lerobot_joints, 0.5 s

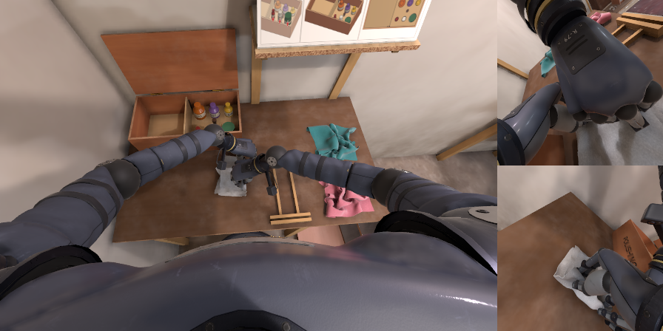R joints 28 27 -73 83 69 -37 -48, 377 -4 24, 1 7 -100, 7 100 7, 0, tips 14 37 126, 24 52 126, 7 52 127, -9 40 59, -21 40 54. L joints 42 11 -80 56 88 -41 -65, 467 -36 18, 0 -1 -100, 1 100 -1, 1, tips 15 -35 125, 25 -51 126, 7 -51 126, -10 -40 59, -21 -40 53. Torso joints 893. Base. Head -6 66. Camera 109 -6 781, 41 -4 -91, -10 -100 0
{"right_j1.pos": 28.5, "right_j2.pos": 26.9, "right_j3.pos": -73.3, "right_j4.pos": 83.2, "right_j5.pos": 68.6, "right_j6.pos": -37.3, "right_j7.pos": -48.2, "right_grip.pos": 0, "right_thumb_x.pos": 14.5, "right_thumb_y.pos": 36.6, "right_thumb_z.pos": 125.9, "right_index_x.pos": 24.4, "right_index_y.pos": 51.5, "right_index_z.pos": 125.7, "right_middle_x.pos": 7.1, "right_middle_y.pos": 52.1, "right_middle_z.pos": 127.0, "right_ring_x.pos": -9.5, "right_ring_y.pos": 39.8, "right_ring_z.pos": 59.0, "right_little_x.pos": -21.1, "right_little_y.pos": 39.9, "right_little_z.pos": 53.6, "left_j1.pos": 42.5, "left_j2.pos": 11.3, "left_j3.pos": -79.6, "left_j4.pos": 55.8, "left_j5.pos": 87.6, "left_j6.pos": -41.3, "left_j7.pos": -64.8, "left_grip.pos": 1, "left_thumb_x.pos": 14.6, "left_thumb_y.pos": -35.3, "left_thumb_z.pos": 125.3, "left_index_x.pos": 24.9, "left_index_y.pos": -51.0, "left_index_z.pos": 125.9, "left_middle_x.pos": 6.9, "left_middle_y.pos": -51.3, "left_middle_z.pos": 126.3, "left_ring_x.pos": -9.6, "left_ring_y.pos": -40.2, "left_ring_z.pos": 58.6, "left_little_x.pos": -21.4, "left_little_y.pos": -40.3, "left_little_z.pos": 53.1, "t1.pos": 892.9, "forward.pos": 0.0, "left.pos": 0.0, "turn_left.pos": 0.0, "pan.pos": -5.7, "tilt.pos": 65.8}

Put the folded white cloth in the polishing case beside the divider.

{"right_j1.pos": 28.9, "right_j2.pos": 28.1, "right_j3.pos": -72.5, "right_j4.pos": 89.0, "right_j5.pos": 60.5, "right_j6.pos": -40.8, "right_j7.pos": -37.1, "right_grip.pos": 0, "right_thumb_x.pos": 16.5, "right_thumb_y.pos": 53.9, "right_thumb_z.pos": 120.4, "right_index_x.pos": 22.4, "right_index_y.pos": 44.8, "right_index_z.pos": 123.4, "right_middle_x.pos": 5.7, "right_middle_y.pos": 42.9, "right_middle_z.pos": 122.4, "right_ring_x.pos": -10.4, "right_ring_y.pos": 41.3, "right_ring_z.pos": 56.9, "right_little_x.pos": -21.2, "right_little_y.pos": 41.1, "right_little_z.pos": 51.3, "left_j1.pos": 44.3, "left_j2.pos": 14.0, "left_j3.pos": -79.9, "left_j4.pos": 60.4, "left_j5.pos": 87.5, "left_j6.pos": -45.0, "left_j7.pos": -64.9, "left_grip.pos": 0, "left_thumb_x.pos": 15.7, "left_thumb_y.pos": -49.6, "left_thumb_z.pos": 121.2, "left_index_x.pos": 21.9, "left_index_y.pos": -43.5, "left_index_z.pos": 123.2, "left_middle_x.pos": 6.0, "left_middle_y.pos": -44.1, "left_middle_z.pos": 122.6, "left_ring_x.pos": -10.2, "left_ring_y.pos": -42.5, "left_ring_z.pos": 55.9, "left_little_x.pos": -21.3, "left_little_y.pos": -41.1, "left_little_z.pos": 51.4, "t1.pos": 892.8, "forward.pos": 0.1, "left.pos": 0.0, "turn_left.pos": 0.0, "pan.pos": -5.7, "tilt.pos": 65.8}
